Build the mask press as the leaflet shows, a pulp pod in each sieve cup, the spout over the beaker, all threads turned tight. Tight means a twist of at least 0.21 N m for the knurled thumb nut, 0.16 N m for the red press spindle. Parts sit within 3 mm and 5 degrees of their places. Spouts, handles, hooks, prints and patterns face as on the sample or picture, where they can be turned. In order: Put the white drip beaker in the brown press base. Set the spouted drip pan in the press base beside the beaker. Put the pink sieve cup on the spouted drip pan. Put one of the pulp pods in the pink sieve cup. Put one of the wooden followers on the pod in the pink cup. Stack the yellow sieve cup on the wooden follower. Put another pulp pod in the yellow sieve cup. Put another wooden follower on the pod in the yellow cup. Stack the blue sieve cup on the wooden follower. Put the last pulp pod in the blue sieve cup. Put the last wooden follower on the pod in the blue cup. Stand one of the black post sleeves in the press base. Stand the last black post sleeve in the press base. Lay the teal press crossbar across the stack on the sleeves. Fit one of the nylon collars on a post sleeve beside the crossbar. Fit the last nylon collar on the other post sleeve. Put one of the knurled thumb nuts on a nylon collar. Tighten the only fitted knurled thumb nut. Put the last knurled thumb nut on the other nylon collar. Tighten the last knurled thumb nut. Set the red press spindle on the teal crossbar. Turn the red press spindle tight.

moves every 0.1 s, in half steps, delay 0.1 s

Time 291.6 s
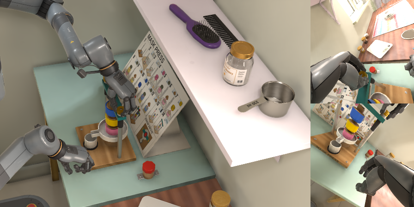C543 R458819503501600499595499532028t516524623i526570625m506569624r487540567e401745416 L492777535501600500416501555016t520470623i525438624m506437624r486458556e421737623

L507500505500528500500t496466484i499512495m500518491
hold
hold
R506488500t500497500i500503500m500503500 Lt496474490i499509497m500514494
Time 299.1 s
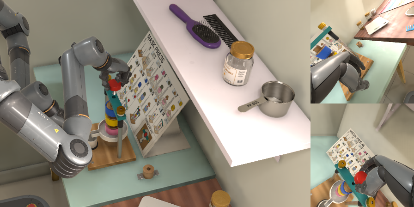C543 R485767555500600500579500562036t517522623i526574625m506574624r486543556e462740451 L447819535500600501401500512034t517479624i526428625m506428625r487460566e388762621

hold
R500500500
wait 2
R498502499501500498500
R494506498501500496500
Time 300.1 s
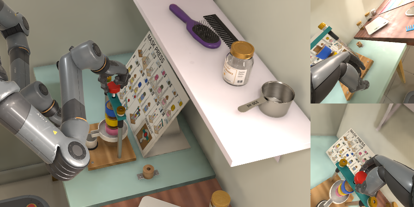C543 R485769554503600501579497562036t517522623i526574625m506574624r486543556e461741450 L447819535500600501401500512034t517479624i526428625m506428625r487460566e388762621

R500508500
R500508500
hold
hold
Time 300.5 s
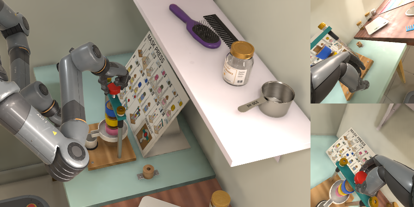C543 R485770554503600502579497562036t517522623i526574625m506574624r486543556e460742449 L447819535500600501401500512034t517479624i526428625m506428625r487460566e388762621

R499504502502542501500
R499504502502586501500
R499504502502606501500e494552601
R499502502502600501500
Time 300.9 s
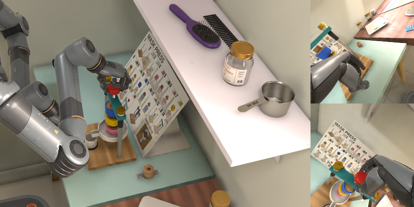C543 R485770554503600502596497526036t517522623i526574625m506574624r486543556e459747457 L447819534500600501401500512034t517479624i526428625m506428625r487460566e388762621

R500496500500564500500e497518568
R498490499
R499490497500506500500
hold
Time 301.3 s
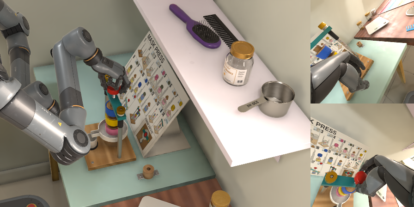C543 R485770554502600501599498489036t517522623i526574625m506574624r486543556e459752471 L447819535500600501401500512034t517479624i526428625m506428625r487460566e388762621

hold
hold
R500492500501498498500t502511498i499494499m500494499e509492499
R502492501501494498500t501500500i500499500m500499500
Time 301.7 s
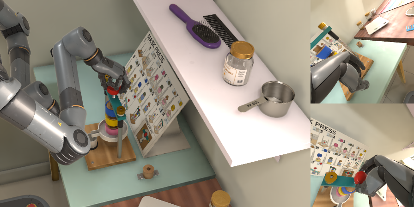C543 R485770554502600501599498488036t517522623i526574625m506574624r486543556e459752471 L447819535500600501401500512034t517479624i526428625m506428625r487460566e388762621

R502492501500484500500t500499500i500501500m500501500
R503494503499472502500t500499500i500502500m500502500
R503500503497466501500t499499500i500503500m500503500
R506502502499466502500t499499500i500504500m500503500
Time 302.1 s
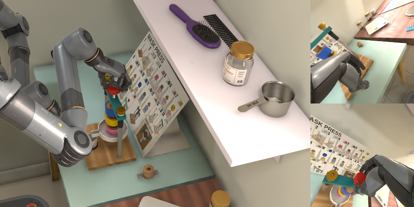C543 R485769555502600502600498503041t518518624i526576625m506576625r486543556e460750468 L447819535500600501401500512034t517479624i526428625m506428625r487460566e388762621

R508502501499466502500t499492500i501508500m500508500r500498504
R508502501499466502500t499485499i501512500m500513500r500497506
R506504502500466500500t499479499i501515500m500517500r500497507e504480467
R506504502500466500500t500485499m500511500r500499506
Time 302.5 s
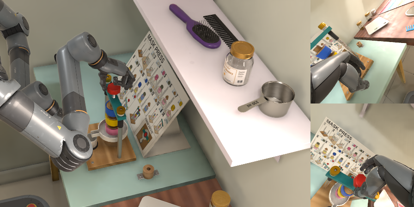C543 R486769556501600501597499525056t517511624i527583625m506583625r487541560e461747461 L447819535500600501401500512034t517479624i526428625m506428625r487460566e388762621

R505502504499464502500t500495500r500500504
R505500504499466502500r500500503
R505500504499466502500
R506500502499468502500r500500501
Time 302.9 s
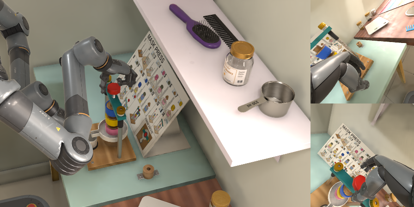C543 R488770557501600501586499552079t517498623i528594625m506594625r487540566e462743455 L447819535500600501401500512034t517479624i526428625m506428625r487460566e388762621

R504500501500480500500t500501500
hold
hold
R529502488
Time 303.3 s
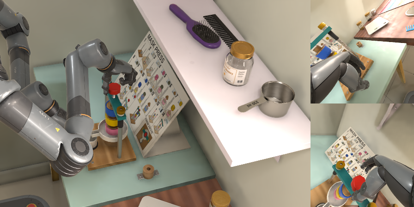C543 R488770557500600500579500562078t517499623i528594625m506594625r487540567e463741453 L447819535500600501401500512034t517479624i526428625m506428625r487460566e388762621

R554502478
R537502489
R501500509
R471500525
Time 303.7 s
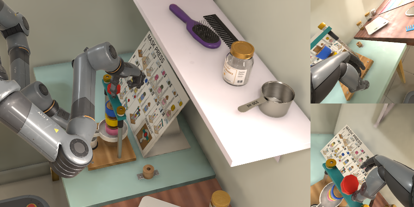C543 R495770554500600500579500562079t517499623i528594625m506594625r487540567e463739450 L447819534500600501401500512034t517479624i526428625m506428625r487460566e388762621

R457500537
R469500550t504503501e513508544
R495500561t505505502
R529500552t504508502
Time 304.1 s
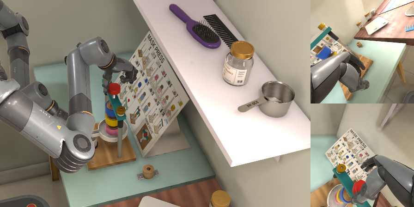C543 R489770562500600500578500562084t516494623i528594625m506594625r487540567e464741456 L447819534500600501401500512034t517479624i526428625m506428625r487460566e388762621

R549502533t502510502
R558502500t499510501
R553500470t497506500
R529500449t496502500
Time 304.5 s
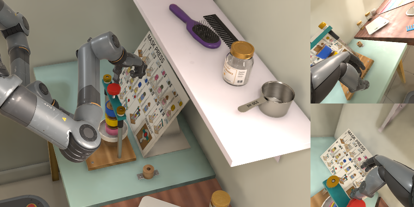C543 R498771567500600500579500562074t520504625i528594625m506594625r487540567e467740463 L447819535500600501401500511034t517479624i526428625m506428625r487460566e388762621

R500502442t496498499
R473502450t496494499
R450504469t498490499
R440502500t500488499e492508493
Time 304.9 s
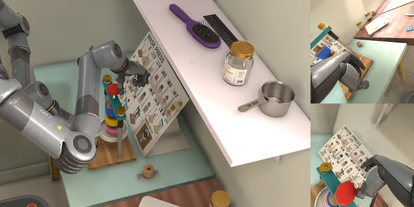C543 R498771556500600500579499562069t514508624i528594625m506594625r487540567e464739454 L447819535500600501401500512034t517479624i526428625m506428625r487460566e388762621

R443502529t504489499e503510520
R466500553t506494500
R495500562t507499501 L500500504
R526500553500500500500t505503501
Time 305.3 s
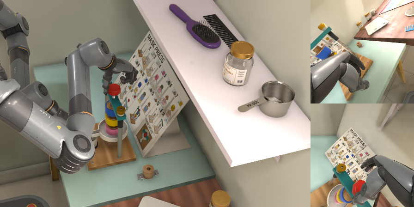C543 R489771562500600501579500562085t515492622i528594625m506594625r487540567e464741456 L447819534500600501401500512034t517479624i526428625m506428625r487460566e388762621

R548502532t503507501
R557502497t500508501
R553502470t497508501
R532504446t495505501
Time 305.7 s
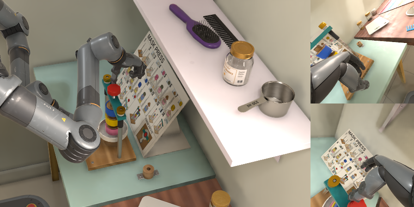C543 R497771568500600501579500562078t526500624i528594625m506594625r487540567e467741464 L447819535500600501401500511034t517479624i526428625m506428625r487460566e388762621

R506506436t493499500
R473506444t491494499 L500500496
R447504466t493489498e483502463
R437502501t496488498e492506493
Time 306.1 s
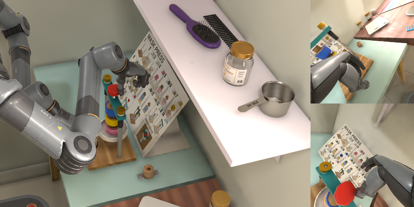C543 R498772556500600501579500562070t515508624i528594625m506594625r487540567e464740454 L448820534500600501401500512034t517479624i526428625m506428625r487460566e388762621

R443502529t501489499 L497498503
R468502554t504494500
R495500561t506498500 L500500504
R527500552t505504501
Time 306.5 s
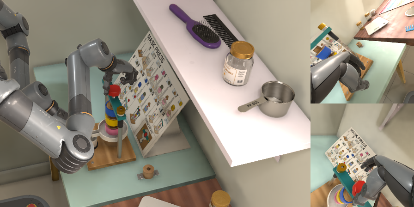C543 R489772562500600500578500562087t513491622i528594625m506594625r487540567e463742456 L447819534500600501401500512034t517479624i526428625m506428625r487460566e388762620

R549502533t503507501
R558502500t499508501
R554502468t496507501
R533504444t493505501 L502500494
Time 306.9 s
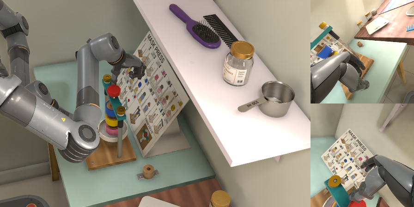C543 R496772569500600501579500562081t524497623i528594625m506594625r487540567e466741464 L447819535500600501401500511034t517479624i526428625m506428625r487460566e388762621

R506506436t492499500
R473506444t493494499
R449502467t496490499e483502461
R439502502t499490499e492506493
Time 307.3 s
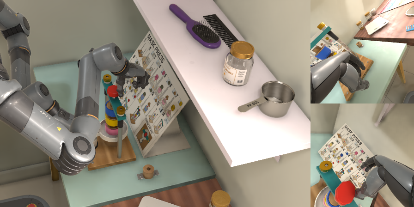C543 R498773556500600501579499562072t514505624i528594625m506594625r487540567e463740454 L447819534500600501401500512034t517479624i526428625m506428625r487460566e388762620

R447502531t502493499
R469502552t504496500 L500500504
R493500560t506501500
R519500555t505505501
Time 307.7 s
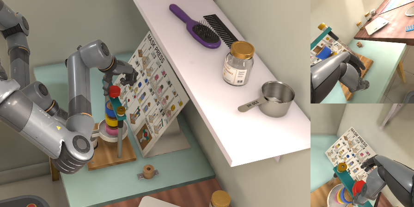C543 R489773562500600500578500562086t514491622i528594625m506594625r487540567e463742456 L447819534500600501401500512034t517479624i526428625m506428625r487460566e388762620

R529500540t503508501
R500500504t500508501
R468500468t499506501
R470500441t499502501
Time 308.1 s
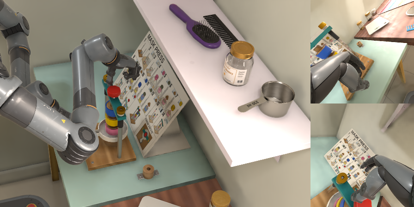C543 R490773568500600500578500562078t518499623i528594625m506594625r487540567e465743464 L447819535500600501401500511034t517479624i526428625m506428625r487460566e388762621

R493498432e485490436
R505500455t498499500e492488456
Re498494484
hold
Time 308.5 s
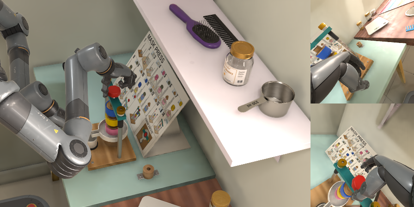C543 R488773556501600501578499562078t517500624i528594625m506594625r487540567e462742452 L447819534500600501401500512034t517479624i526428625m506428625r487460566e388762621

hold
L498500499
hold
hold
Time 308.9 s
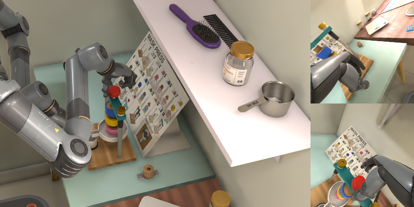C543 R488773557500600500578499562078t517500624i528594625m506594625r487540567e462742452 L447819535500600501401500512034t517479624i526428625m506428625r487460566e388762621

R501500498
hold
hold
hold
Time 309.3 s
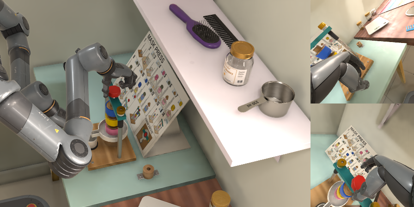C543 R488773557500600500578499562078t517500624i528594625m506594625r487540567e462742452 L447819535500600501401500512034t517479624i526428625m506428625r487460566e388762621

R529500488
R554500478
R537500489
R500500511
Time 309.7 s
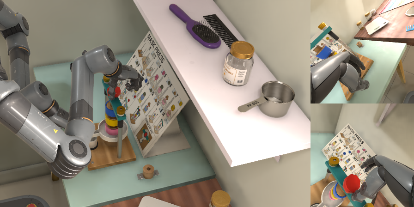C543 R495773554500600500579500562078t517499624i528594625m506594625r487540567e462740450 L447819535500600501401500512034t517479624i526428625m506428625r487460566e388762621

R470500527
R457500537
R469500550
R493500560t505505501
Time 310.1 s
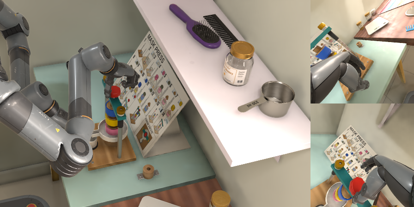C543 R489773559500600500578500562082t514495623i528594625m506594625r487540567e462742453 L447819534500600501401500512034t517479624i526428625m506428625r487460566e388762621

R522500554t504507502
R530500538t502509502
R501500503t500508501e504496501
R466500471t498504500e490500470
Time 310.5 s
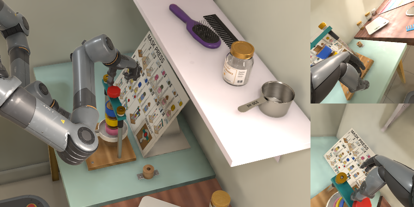C543 R492774568500600500579500562079t519499624i528594625m506594625r487540567e465743464 L447819535500600501401500511034t517479624i526428625m506428625r487460566e388762621

R469500442t498499500
R492498434t497496499
R505500455
R507502483499500502500t498498499
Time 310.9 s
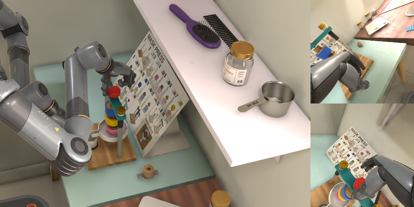C543 R488773557501600501579499562077t517500624i528594625m506594625r487540567e462742454 L447819534500600501401500512034t517479624i526428625m506428625r487460566e388762621

Rt500499500
hold
hold
R498498499
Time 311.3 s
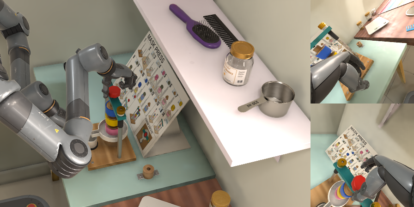C543 R488774557500600500579500562079t517499624i528594625m506594625r487540567e461742452 L447819535500600501401500512034t517479624i526428625m506428625r487460566e388762621

R497500497t500506500i500496500m500495500
R491500494t500511500i499490500m500489500
R488500491t500511500i499490500m500488500
R485500490t500502500i500501500m500500499
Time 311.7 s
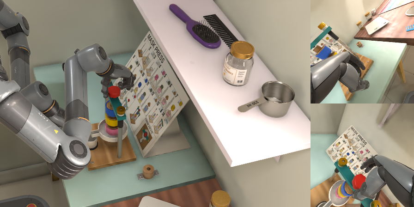C543 R487774556500600500579500562065t517506624i527588625m506587625r487540567e461742451 L447819535500600501401500512034t517479624i526428625m506428625r487460566e388762621

R488500491500478500500t500507500i500498500m500497500r500500499
R493502495500442500500t500501500m500497500r500501500
R501502498500416500500t500503500i500497500r500500501
R503500499502406501500t500501500i500497500r500500501
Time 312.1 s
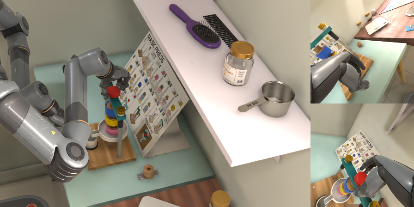C543 R485774555500600500559500581056t517511624i527585625m506582625r487541566e460739446 L447819535500600501401500512034t517479624i526428625m506428625r487460566e388762621

R503498499502406501500t500503500i500499500m500498500 L500500500
R503498499500406500500t501513499i500494500m500494499r500500497
R502498501499406502500t500501500i500497500m500501500r500500499
R501498503499406502500m500502500
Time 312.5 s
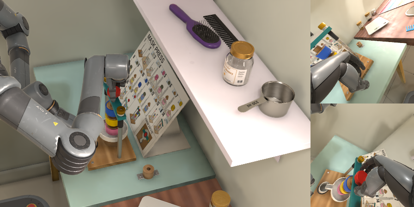C543 R485774554501600500493501600046t517517624i527581625m506578624r487540566e466726443 L447819534500600501401500512034t517479624i526428625m506428625r487460566e388762620

R501498503501404503500r500500501
R501496503501404503500m500501500r500500501
R499496502502426501500
R497498501500462500500t500499500
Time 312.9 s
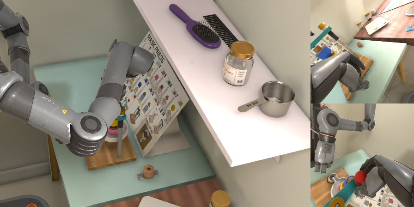C543 R485774555500600501432500573051t517513624i527580625m506581625r487540566e472723455 L447819535500600501401500512034t517479624i526428625m506428625r487460566e388762620

hold
hold
hold
Rt500506500i499494500m500494500
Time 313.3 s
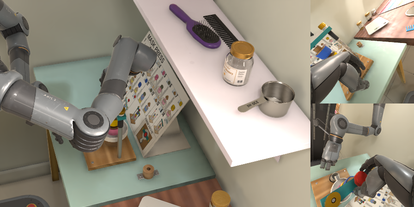C543 R485774555500600500425500566051t517513624i527580625m506581625r487540567e474723459 L447819535500600501401500512034t517479624i526428625m506428625r487460566e388762620

Rt500512500i499489500m500489500
Rt500503500i500498500m500499500
Rt500506499i500497499m500498499r500500498
Rt501509498i500496499m500498499r500500497
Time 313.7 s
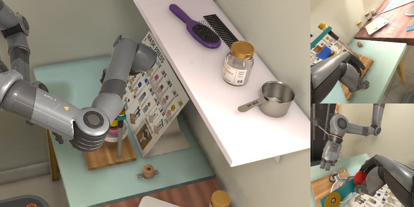C543 R485774555500600500425500566039t517519624i526575625m506574625r487540567e474723459 L447819535500600501401500512034t517479624i526428625m506428625r487460566e388762620

hold
R500500500500524500500t501510498i500494499m500495499r500500497
R500500500500566500500i499493499m500495499r500500497
R500500500500594500500
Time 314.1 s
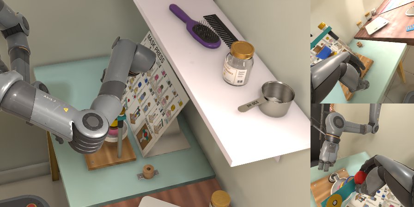C543 R485774555500600500434500576037t517521623i526575625m506574624r487540563e473723458 L447819535500600501401500512034t517479624i526428625m506428625r487460566e388762621

R500500500500602500500r500500497
R500500500500602500500
R499500502502600501500
R499498502503600499500r500501497
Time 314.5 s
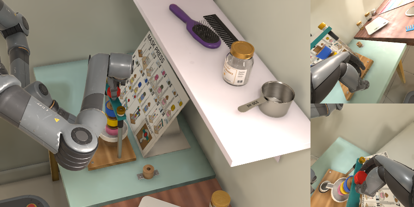C543 R485774554500600499503501600037t517521623i526574625m506574624r487540560e467724444 L447819535500600501401500512034t517479624i526428625m506428625r487460566e388762621

R499498502501604498500
R499498502500606500500
R501498503500608500500
R501498503499608497500r500501499
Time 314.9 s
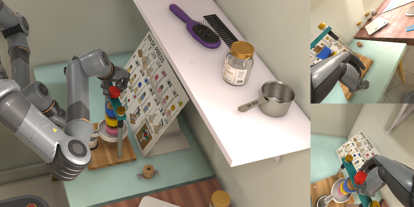C543 R485774554499600501571500570037t516520623i526574625m506574624r487541557e462735445 L447819534500600501401500512034t517479624i526428625m506428625r487460566e388762621

R501496503499608497500
R501496503498590499500
R501496503498550499500
hold
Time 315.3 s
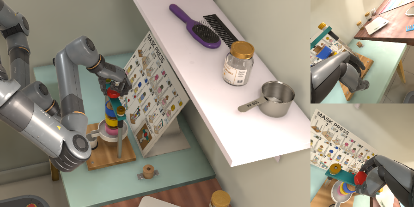C543 R485774555500600502600500509037t515520623i526573625m506574624r486542556e460748462 L447819535500600501401500512034t517479624i526428625m506428625r487460566e388762620

R500494500498502499500
hold
hold
hold
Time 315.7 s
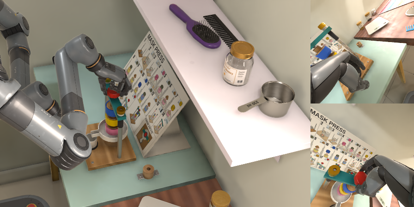C543 R485774554500600501600500506037t516520623i526573625m506573624r486542556e460749464 L447819534500600501401500512034t517479624i526428625m506428625r487460566e388762620

R500496500500496500500t502509499i500496499m500497499
R500496500500490500500t501504500i500498500m500499500
R500496500500488500500t500499500i500501500m500501500
R500498500500482500500e509486484
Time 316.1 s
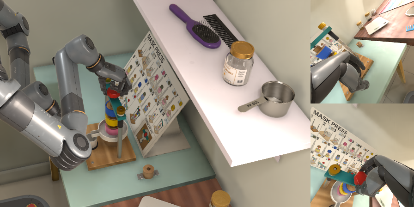C543 R485774555500600501600500509038t516519623i526573625m506573624r486542556e460749464 L447819535500600501401500512034t517479624i526428625m506428625r487460566e388762620

R500500500499448502500t499498500i500502500m500502500
R500502500499412502500t500498500i500503500m500503500
R500502496500394500500t500496500i501505500m500505500r500500501
R500500496500390500500t500495500i501506500m500505500r500499505e506430425
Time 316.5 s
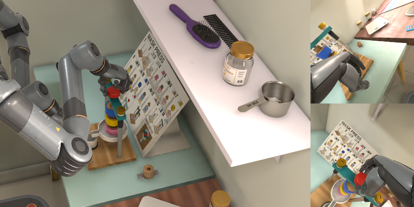C543 R485774555500600500589500545042t516516624i526575625m506576624r486542556e462743454 L447819535500600501401500512034t517479624i526428625m506428625r487460566e388762621

R499500497502390501500
R503500499501392503500t501498500r500499505
R503502499501396503500m500501500r500499505
R503500499502402501500r500499505
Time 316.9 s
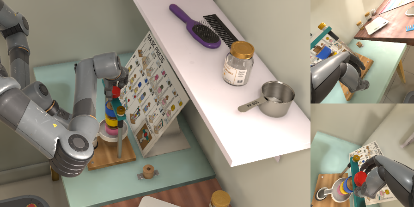C543 R485774555500600499529501596052t516512624i527581625m506580624r487541561e465728443 L447819534500600501401500512034t517479624i526428625m506428625r487460566e388762620

R501498498502432501500
R500498500r500500502
R498500499499494502500
R498500499
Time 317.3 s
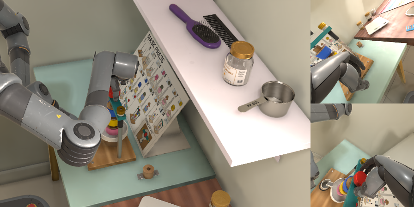C543 R485774555500600500481500598052t517512624i527581625m506581624r487540566e469721445 L447819535500600501401500512034t517479624i526428625m506428625r487460566e388762620

hold
hold
hold
hold
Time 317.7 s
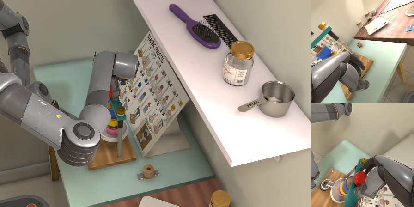C543 R485774555500600500480500598052t517512624i527581625m506581624r487540566e469721446 L447819535500600501401500512034t517479624i526428625m506428625r487460566e388762620

R499502502
hold
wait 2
Rt500505500i500496500m500496500
Rt500510500i499490500m500490500
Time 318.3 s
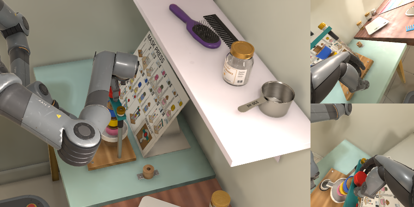C543 R485774555500600500480500598052t517512624i527581625m506581624r487540566e469721446 L447819535500600501401500512034t517479624i526428625m506428625r487460566e388762620

Rt500508500i499491500m500492500
Rt500504500i500498500m500499500
Rt500507499i500498499m500499499r500500497
Rt501510498i500497499m500498499
R500500500500514500500r500500497
